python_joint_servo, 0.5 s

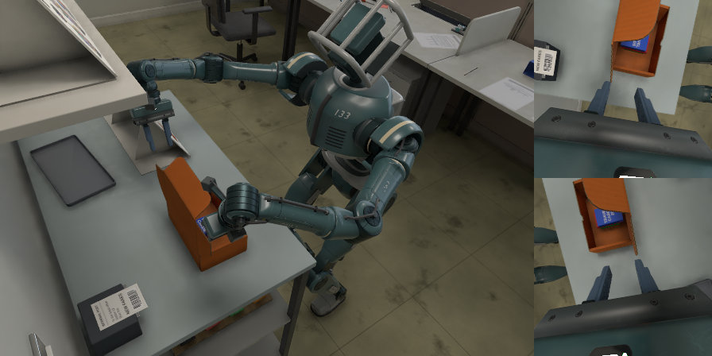R joints 93 32 -68 60 102 -98 -57, 584 -186 238, 1 42 -91, 100 -2 1, 41. L joints 89 29 -59 57 95 -104 -60, 586 187 238, -1 -43 -90, -100 2 0, 42. Torso joints 322. Base. Camera 855 702 983, -43 -57 -70, -83 55 7
right.servo_j([1.628, 0.563, -1.195, 1.039, 1.788, -1.718, -0.997])
right.gripper.move(0.041)
left.servo_j([1.557, 0.513, -1.022, 0.994, 1.663, -1.811, -1.042])
left.gripper.move(0.042)
torso.move(0.322)
base.move(0.000, 0.000, 0.000)

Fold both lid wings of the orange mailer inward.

right.servo_j([1.646, 0.402, -1.215, 0.782, 1.741, -1.713, -1.113])
left.servo_j([1.588, 0.398, -1.045, 0.772, 1.613, -1.785, -1.149])
